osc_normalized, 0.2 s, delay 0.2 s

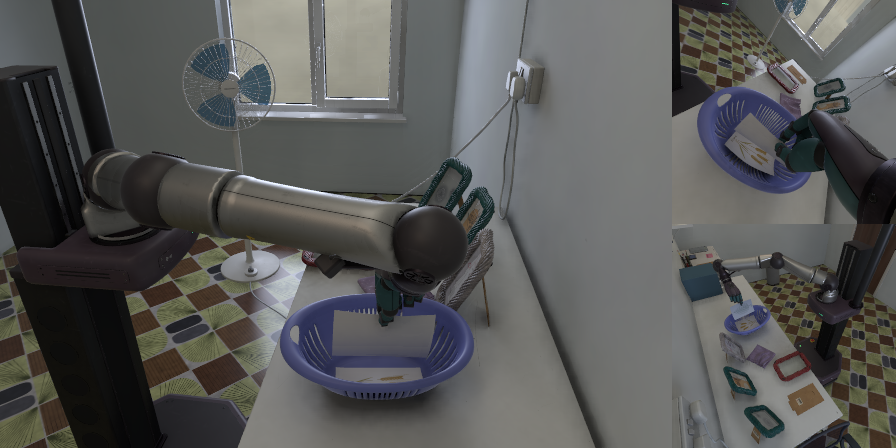R 590 -223 181, -2 7 -100, -19 98 7, 0, tips 22 51 120, 21 63 127, 6 44 74, -10 40 66, -21 39 60. Camera 602 -779 617, -14 88 -45, 99 14 -2

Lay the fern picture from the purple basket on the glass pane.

[-0.004, 0.034, 0.052, 0.018, 0.011, 0.000, 1.00, 0.000, 0.000, 0.000, 0.000, 0.000, 0.000, 0.000, 0.000, 0.000, 0.000, 0.000, 0.000, 0.000, 0.000, 0.000]
